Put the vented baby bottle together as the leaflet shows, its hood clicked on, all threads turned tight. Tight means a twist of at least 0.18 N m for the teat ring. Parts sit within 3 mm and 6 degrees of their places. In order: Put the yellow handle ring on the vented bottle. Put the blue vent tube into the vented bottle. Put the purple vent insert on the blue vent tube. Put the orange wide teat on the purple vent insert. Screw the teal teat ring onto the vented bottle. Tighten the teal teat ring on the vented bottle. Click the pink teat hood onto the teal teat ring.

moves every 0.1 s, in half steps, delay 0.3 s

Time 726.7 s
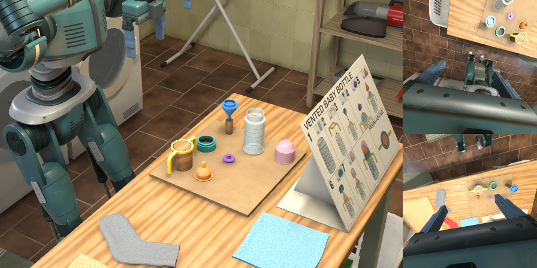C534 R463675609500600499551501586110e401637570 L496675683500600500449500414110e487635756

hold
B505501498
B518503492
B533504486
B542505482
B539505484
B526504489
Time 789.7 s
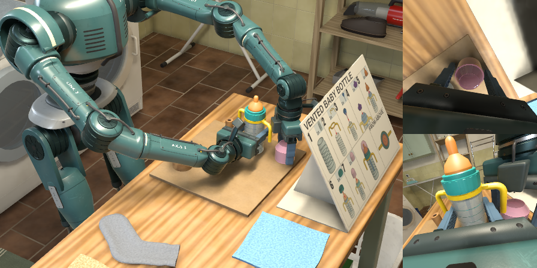C534 R538746632556505583583500444056e438716576 L557762616500600500519500402062e517687677

L500500500500500500490
hold
L500500500
hold
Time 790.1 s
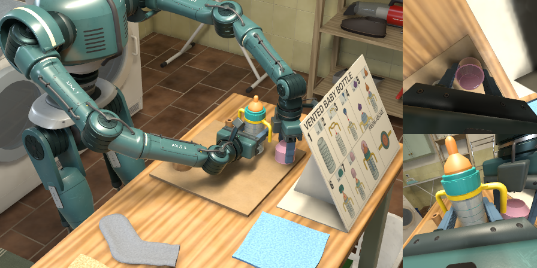C534 R538746632556505583583500444056e438716576 L557762617500600500519500402055e517687677

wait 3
L500476500e504478501
L500448500e508458506
L501420498
L500406500
L500400500
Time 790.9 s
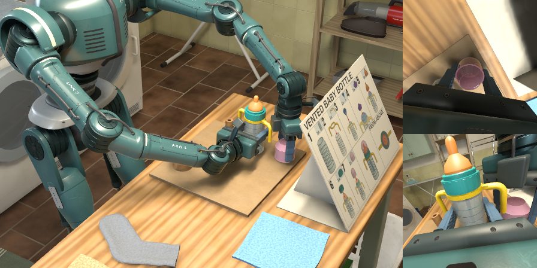C534 R538746632556505583583501444056e438716576 L557758617500600500519500402055e517686677

L500398500
L494398501
L487400508e499440514
L467408518e503430540
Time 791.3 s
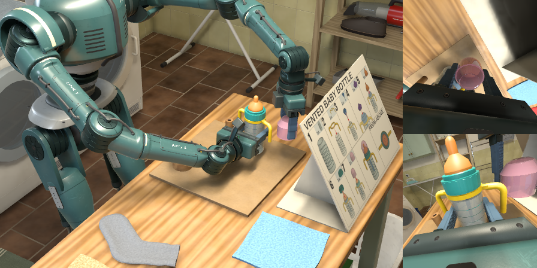C534 R538746632556505583583500444056e438716576 L557739617500600500519500402055e519674680

L444422528e507432558
L428442537e509442569
L423460540e506452566
L432492535e505472551
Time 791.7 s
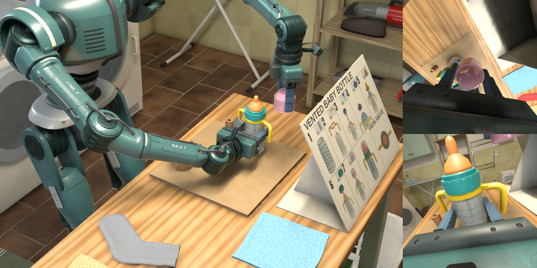C534 R538746632556505583583500444056e438716576 L552719619501600500519500402055e519662685

L449520525e505492534
L473540513e508510516
L490546503e508516503
L499546502e507518498
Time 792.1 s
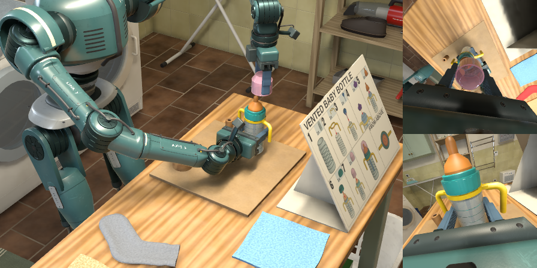C534 R538746633556505583583500444056e438716576 L537714626501600500519500402055e520652698

L500540500
L500524500
L500510500
hold
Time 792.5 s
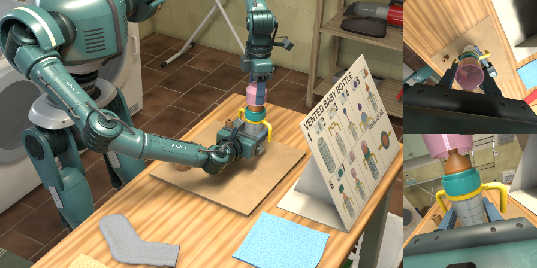C534 R538746632556505583583500444056e438716576 L535723627500600500519500402055e522654700

L500500500
L500502500
L498508499
L498516499
L500522500
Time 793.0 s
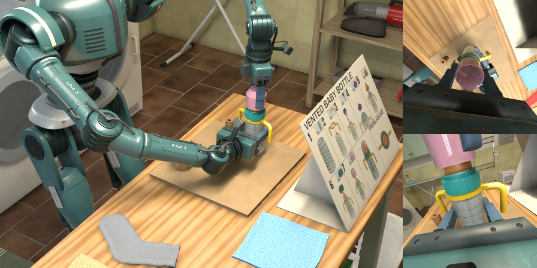C534 R538746632556505583583500444056e438716576 L535725627500600500519500402055e522656700

L500522500
L500522500
L500522500
L500524500
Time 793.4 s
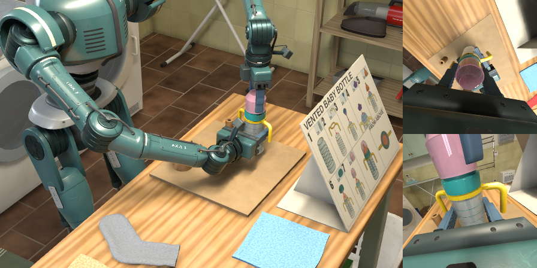C534 R538746632556505583583500444056e438716576 L535728627500600500519500402055e522657699

L500522500
L500510500
L500500500
L500494500
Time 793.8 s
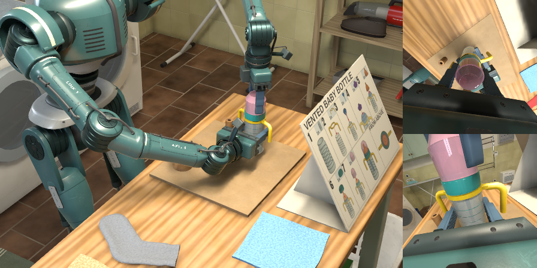C534 R538746632556505583583500444056e438716576 L535729627500600500519500402055e523658699

L500492500
L500490500
hold
hold
